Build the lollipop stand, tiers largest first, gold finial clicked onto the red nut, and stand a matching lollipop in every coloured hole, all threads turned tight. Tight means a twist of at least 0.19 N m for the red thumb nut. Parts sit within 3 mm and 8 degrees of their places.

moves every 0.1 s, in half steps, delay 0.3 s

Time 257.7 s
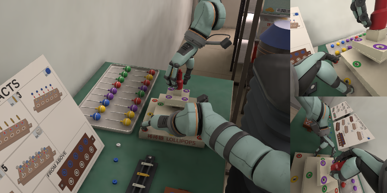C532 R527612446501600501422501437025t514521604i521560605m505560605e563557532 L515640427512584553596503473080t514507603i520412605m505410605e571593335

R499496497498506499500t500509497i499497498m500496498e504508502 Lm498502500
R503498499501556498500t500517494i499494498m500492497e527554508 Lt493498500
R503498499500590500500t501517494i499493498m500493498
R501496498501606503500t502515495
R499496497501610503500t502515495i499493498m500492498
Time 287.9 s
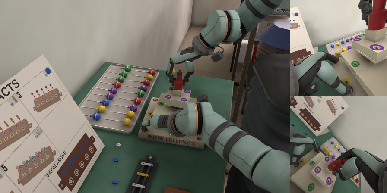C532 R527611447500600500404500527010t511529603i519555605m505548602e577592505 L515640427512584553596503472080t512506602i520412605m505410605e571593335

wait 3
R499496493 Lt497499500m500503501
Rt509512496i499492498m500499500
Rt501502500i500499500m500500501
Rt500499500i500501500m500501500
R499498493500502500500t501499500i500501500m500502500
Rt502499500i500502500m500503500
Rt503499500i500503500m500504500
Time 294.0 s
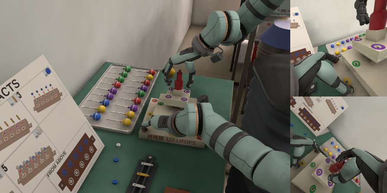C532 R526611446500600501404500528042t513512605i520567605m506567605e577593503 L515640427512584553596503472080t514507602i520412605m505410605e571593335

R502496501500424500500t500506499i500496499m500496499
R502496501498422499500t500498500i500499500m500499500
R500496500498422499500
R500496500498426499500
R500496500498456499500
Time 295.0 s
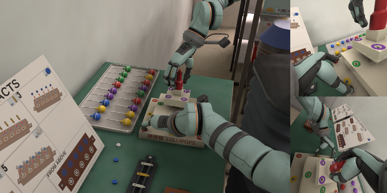C532 R526611446500600500418500443033t513517604i520562605m506563605e570569530 L515640427512584553596503472080t514507603i520412605m505410605e571593335

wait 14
Lm498503500
hold
hold
R502498496t500504500i500495500m500495500
Rt500509500i500489500m500490500
R502498496502502501500t500503500i500498500m500498500
Rt501511497i499495498m499495498 Lm499502501
R501496498500502500500t502519494i499492497m499492496
R501496498500504500500t502524492i498489497m499489496
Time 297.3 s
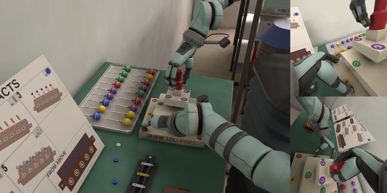C532 R526611446500600500418500443021t513522604i520555606m506556605e570569530 L515640427512584553596503472080t514507603i520412605m505411605e571593335

R501496498500518500500
R501496498500532500500i499490497m500490496
R500496500500538500500t504522491i499490497
R500496500500538500500t505523491m500489496 Lt493499500
R501496498500538500500
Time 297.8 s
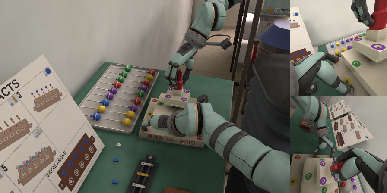C532 R527611446500600500413500452016t511525604i519553605m505555604e570571528 L515640427512584553596503472080t514506603i520412605m505410605e571593335

R501496498502538501500e497526468
R500496500502538501500
R500496500502538501500t511523491
R499496502501540498500 Lt493499499m498502500
R499496502501540498500 Lm497502500
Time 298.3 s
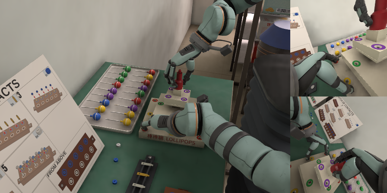C532 R527612446500600500401500485015t507525603i521552604m505555605e571578521 L515640427512584553596503472080t514506603i520412605m506410605e571593335

R501496498502538501500t514523491
R502496496502536501500
R501496498500524500500
Rt517523491
Lt494499500
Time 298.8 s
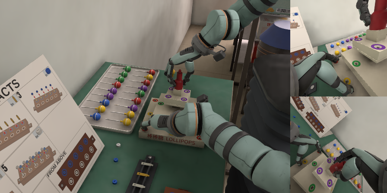C532 R526612446500600500402500522014t505526603i521552605m505554604e574588509 L515640427512584553596503472080t514507602i520412605m506410605e571593335

Rt518523490i497490496
hold
hold
Rt518523490
Lm497502501
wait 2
Lt495499500
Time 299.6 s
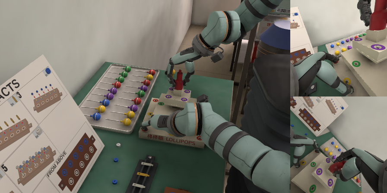C532 R527612446500600500404500528014t507526603i521553605m505553604e576591505 L515640427513584553596503472080t514507603i520412605m505410605e571593335

hold
hold
Rt517522491i497488496
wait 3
Rt509511497i498494498m500496498 Lm497502500
Rt499500500i499500500m500499500
Rt500499500i500501500m500501500
R501490498501504498500 L503504497
R502466501i500501500m500501500e503508479 L503494497
R502442510500500500500t502500500i500501500m500502500 L502480496m498502500
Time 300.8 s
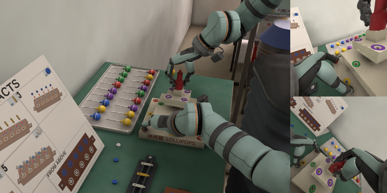C532 R526612446500600500404500528016t505524603i521553605m505553604e576592505 L515640427513584553596503472080t513507603i520412605m505411605e571593335

R503448543502494501500t503493500i500507500m500508500 L501464492t499500500
R504472579502490501500t504488500i500512500m500512500 L500450489t503504501m501499500
R503498596500488500500t504490501i499510500m500509501 L500438491m502498500
R503518600500486500500t503494501e534434634 L499430488t503503500m502498500
R503528600500484500500e552430622 L496436479
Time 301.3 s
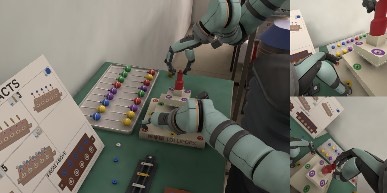C532 R526603450500600500404500527022t507522603i521556605m505557605e578593504 L515636426512584553596504472080t509506603i520412605m503412605e571592334

R502532597500484500500t502499500m500501500e566434602 L496448474
R502534593500486500500e570434584 L498470479
R503534591500486500500t501500500e567434570
R503536591499486502500e562434557
R504538594499486502500e555438544 L502498501
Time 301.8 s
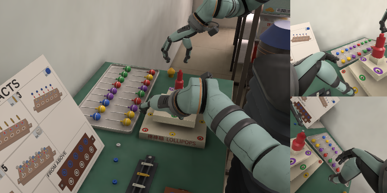C532 R527608478500600500401500514042t512512604i520566605m505566605e591576536 L514620421512584553596504473080t513510603i520412605m505410605e568587326

R502536593500484500500
R502538589498484499500
R503542587497486501500
R503546580499488502500
R503550556502490501500
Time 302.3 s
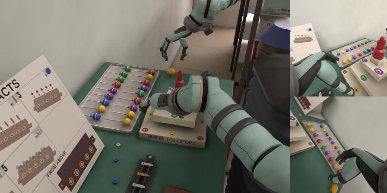C532 R528619504500600501400500499042t513512604i520566605m505567605e607559550 L514619420512584553596504473080t513510603i520412605m505410605e568586325

R501548531500492500500
R501526512
R502506501
hold
hold
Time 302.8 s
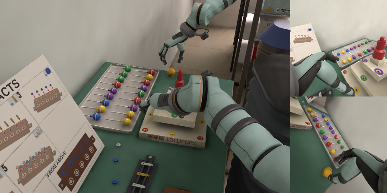C532 R528632523500600500401500488042t513512604i520566605m505567605e610553553 L514619420512584553596504473080t513510603i520412605m505410605e568586326

hold
R501496498
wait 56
R502514496502500501500
R502530496
R502534496
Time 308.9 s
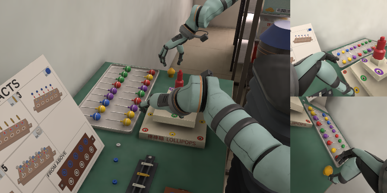C532 R528634523500600500401500488042t513512604i520566605m505567605e610554552 L514619420512584553596504472080t513510603i520412605m505410605e568586326

R501530498t500503500i500497500m500497500
R501518498t500509500i500492500m500492500
R501506498t500512500i500488500m500488500
R503500499t500511500i500488500m500488500
Rt500501500i499500500m500499500
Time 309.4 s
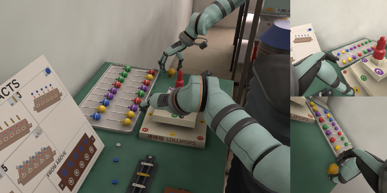C532 R528641523500600500401500488041t513512604i520566605m505566605e610560550 L514619420512584553596504473080t513510603i520412605m505410605e568586326

Rt501506498i499500499m500499498
Rt501512496i499498498m500497497
Rt501513497i499495499m500495498
R501490498t501512497i499493499m500493498
R501462494
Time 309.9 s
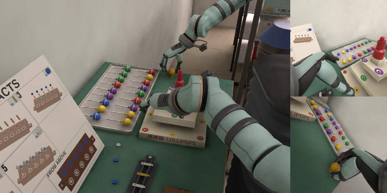C532 R528642523500600500401500488025t512520605i520558605m505558606e610561550 L514619420512584553596504472080t513510603i520412605m505410605e568586326

R501434487500498500500
R501420463500492500500
R502416437500486500500
R500422421500482500500
R500430412500482500500
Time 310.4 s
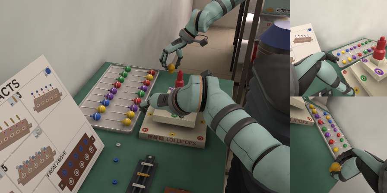C532 R528633521500600500401500487023t513522604i520558605m505558605e610554552 L514619420512584553596504472080t513510603i520412605m505410605e568586326

R500438408500482500500
R501442406498480499500
R501444404498480499500
R501444404498482499500
R500444403498482499500
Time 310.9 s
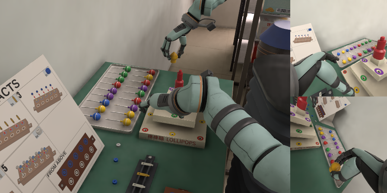C532 R527615500499600501404500472023t513522604i520558605m505557605e604551553 L514619420512584553596504473080t513510603i520412605m505410605e568586326

R500446403500482500500
R501446404500482500500
R502448402500482500500
R500452402498482499500
R501458404498482499500
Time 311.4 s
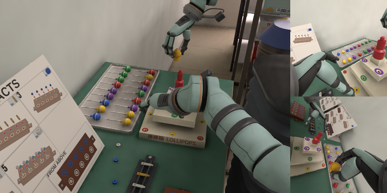C532 R527601474500600501410500456023t513522604i520558605m505557605e587556547 L514619420512584553596504473080t513510603i520412605m505410605e568586326

R501484424500486500500
R502510451499490502500
R503512475
hold
Rt500511497m500494498
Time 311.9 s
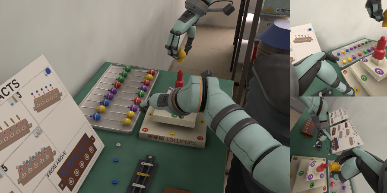C532 R526591449500600501419501442023t513522604i520558605m505557605e566560533 L514619420512584553596504473080t513510603i520412605m505410605e568586326

hold
hold
hold
hold
hold
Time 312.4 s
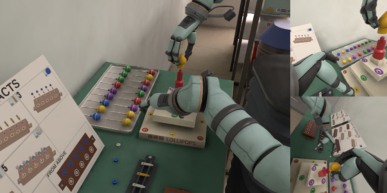C532 R526593446499600500420500440023t512521604i520558605m505557605e565562530 L514619420512584553596504473080t513510603i520412605m505410605e568586325

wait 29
R504504500501500498500
R507512499
R504514500
R503512499
R503510499
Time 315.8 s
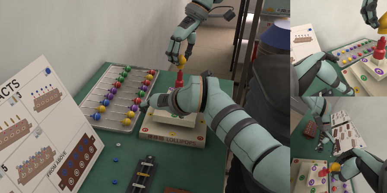C532 R527593446500600500420500440023t512521604i520558605m505557605e565562530 L514619420512584553596504472080t513510603i520412605m505410605e568586325

R502506501498500499500t501509498i500495499m500496499
R502502501t500503500i500498500m500499500
Rt500499500i500501500m500501500
Rt500499500i500501500m500501500
R503498499500502500500t500498500i500502500m500502500
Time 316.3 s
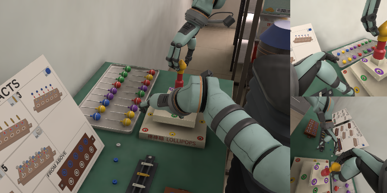C532 R527597446500600500420500440023t512521604i520558605m505558605e566564530 L514619420512584553596504473080t513510603i520412605m505410605e568586325

R503494499t500498500i500503500m500502500
R503492499t500498500m500503500
Ri500502500
Rt501498500
R502496501i500501500
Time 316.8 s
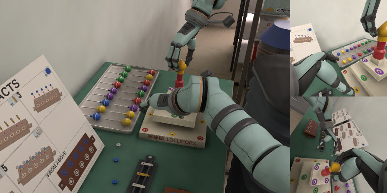C532 R527597446501600500419500441029t512519604i520560606m505560605e566564530 L514619420512584553596504473080t513510603i520412605m505410605e568586325

hold
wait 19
R503488499t500505500i500494500m500494500
R503480499t500511500i500489500m500489500
R500482500t501511498i499494499m500495498
R500486500t503527490i498487495m500488494
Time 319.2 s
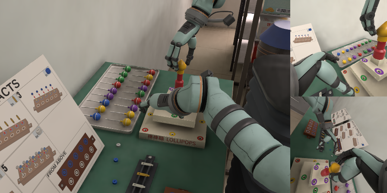C532 R527596446501600500419500441033t513516604i520562606m505562605e566564530 L514619420512584553596504473080t513510603i520412605m505410605e568586325

R503490499t503526490i498488496m499488495
Rt501516493i499491497
Rt500506498i500497499m500496499
Rt500499501i500501500m501501501
R501510498t499493503i500503501m501506503
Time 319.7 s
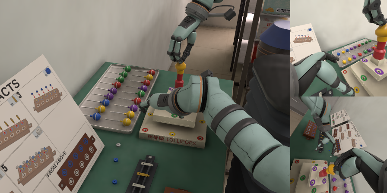C532 R527592446500600500419500441000t514538600i519548603m504548602e564561530 L514619420512584553596504472080t513510603i520412605m505410605e568586325

R501518498t499490504i500504502m500507504
R503524499t499492503m500507504
R503528499
R503530497
R503532497m501508505
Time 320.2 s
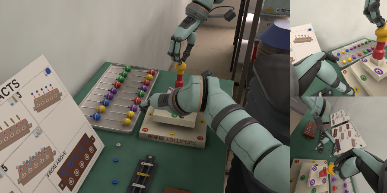C532 R527593446500600500419500441003t514533602i519551604m505545600e565562530 L514619420512584553596504472080t513510603i520412605m505410605e568586326

R503532497
R503530497
R503516497
R503502497m500506505
R503498497m500502501
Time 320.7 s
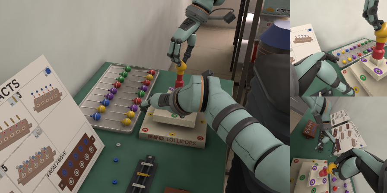C532 R527594446499600500419499441006t514529603i519553605m505545599e566563530 L515619420512584553596504472080t513510603i520412605m505410605e568586326

R504498495t500499500i500501500m500500499
R504500495t500499500m500501499
R505502498t501498500i500503500m500501500
R505506498t501497500i500503500m500503500
R503510497t500493500i500507500m500508502
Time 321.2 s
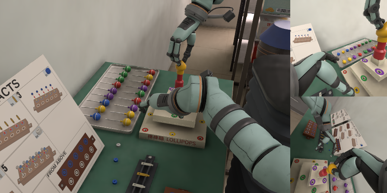C532 R527594446500600500419500441008t514529603i519553605m505546599e565562530 L514619420512584553596504473080t513510603i520412605m505410605e568586326

R503514497t499488501i500508500m501516506
R505518498t499487501m501521508
R506516496t499492501i501503500m502522508
Rt499498501m501510504
Rm500499501
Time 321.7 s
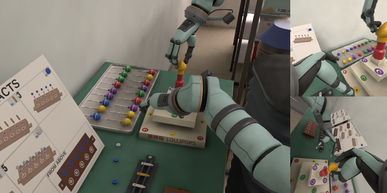C532 R526595446500600500419500441026t513519604i519561605m505554600e566563530 L514619420512584553596504473080t513510603i520412605m505410605e568586325

Rt500501500i500501500m499495499
Rm500495499
R502498501
R502498501m500499500
R502498501
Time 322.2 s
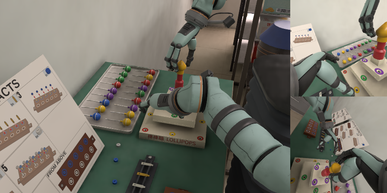C532 R527597446501600500419500441036t513515605i520563605m505565605e566565530 L514619420512584553596504473080t513510603i520412605m505410605e568586325

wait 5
Rt500505500i500495500m500495500
Rt500511500i500490500m500489500
R502498501502502501500t500511500i500489500m500489500
Rt500502500i499500500m500500499
Rt500504498i499500499m500499498
hold
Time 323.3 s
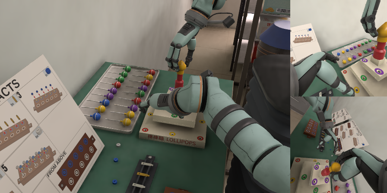C532 R527597446500600500419500441024t513521605i521558606m506558606e566565530 L514619420512584553596504473080t513510603i520412605m505410605e568586325

R502494501t501508498i500495499m500494499
R503490499
hold
hold
hold
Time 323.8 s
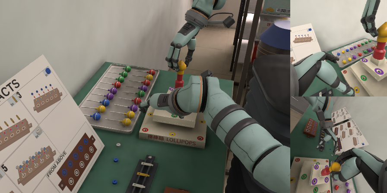C532 R527597446500600500419501442024t513521604i520559605m506559605e566564530 L514619420512584553596504473080t513510603i520412605m505410605e568586325

hold
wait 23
R502494501500502500500t500505500i499497500m500496499 L503468499
Rt500501500i500499500m500499500 L503444499
Rt500499500i500501500m500501500 L503460499
R502490501500502500500i500501500m500501500 L502484501
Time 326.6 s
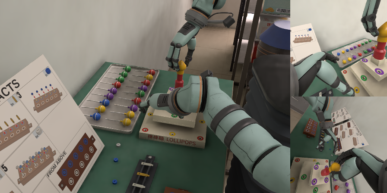C532 R527597446500600500419501442024t513521604i520558605m506558606e566564530 L514619420512584553596504473080t513510603i520412605m505410605e568586325

R499470508t500498500i500502500m500502500
R491450520t500497500i500503500m500503500
R474456543t500494500i500505500m500506500
R460472565m500505499
R458486580m500503499
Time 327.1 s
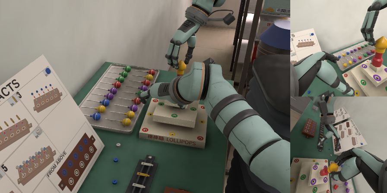C532 R526594447500600500418501443027t513519605i520560606m506560606e565562530 L514612420512584553596504473080t513510603i520412605m505410605e566584324

R467494588e552478545
R492496591499500502500
R519498590
R541498584
R553498577
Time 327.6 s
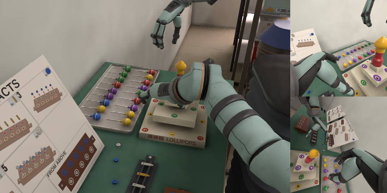C532 R517587465501600500418501443038t513514605i520564606m506566605e573552541 L514612420512584553596504472080t513510603i520412605m505410605e566584325

R553498563
R544498548
R525496527
hold
R501498498
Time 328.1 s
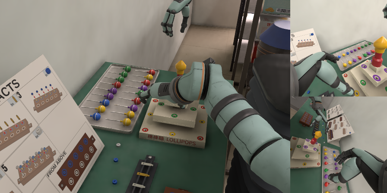C532 R527587487500600500418500443039t513514605i520565606m506566605e597539554 L514612420512584553596504472080t513510603i520412605m505410605e566584325

hold
hold
hold
R505496498
hold
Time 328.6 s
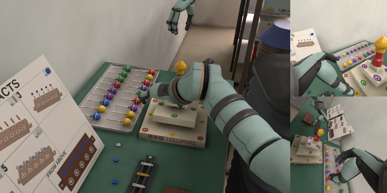C532 R530588491500600500418500443039t513514605i520565606m506566605e601535555 L514612420512584553596504472080t513510603i520412605m505410605e566584325

hold
hold
hold
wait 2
R503498499 L503500499
R503510499e496506500 L503510499e502516501
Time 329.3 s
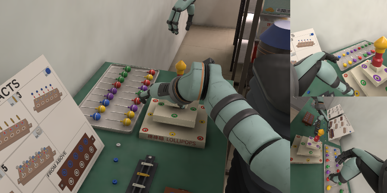C532 R530587491500600500418500443039t513514605i520565606m506566605e601535555 L514612420512584553596504473080t513510603i520412605m505410605e566584325

R501526498e493514501 L503526499e506542505
R501540498e490522502 L501542498e509560509
R501546498e491526500 L499546497e511562509
R501544498e493528501 L501544498e511560509
R503536499500500500500e493524501 L503536499e507556508
R504520500e495512502 L503522499e500550504
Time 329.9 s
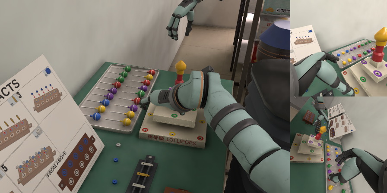C532 R531594491500600500418500443039t513514605i520565606m506566605e600538556 L514618420512584553596504472080t513510603i520412605m505410605e567592326

Re497500501 L503504499e500530504
R503496497 Le503510503
hold
hold
hold
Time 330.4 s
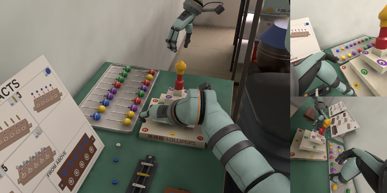C532 R530602491500600500418500443039t513514605i520565606m506566605e599542556 L514627420512584553596504473080t513510603i520412605m505410605e569606327

hold
hold
hold
hold
Re503526499
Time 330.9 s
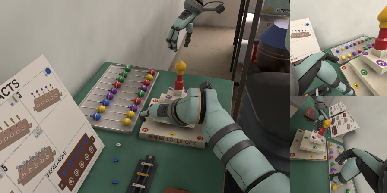C532 R531602491500600500418500443039t513514605i520565606m506566605e599542556 L514627420512584553596504473080t513510603i520412605m505410605e569606328

Re511558500
Re516580498
R501498498e513596491
Re512602483
Re510610472
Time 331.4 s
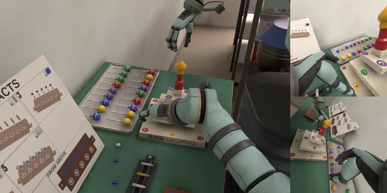C532 R531602491501600500418500443039t513514605i520565606m506566605e600548556 L514627420512584553596504473080t513510603i520412605m505410605e569605328

Re505614460
Re501610450
Re494604440
Re489596432
Re489570442
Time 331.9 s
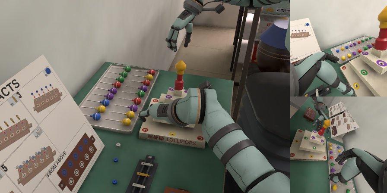C532 R531602491500600499418500443039t513514605i520565606m506566605e604576550 L514627420512584553596504473080t513510603i520412605m505410605e569605328

hold
hold
hold
hold
hold
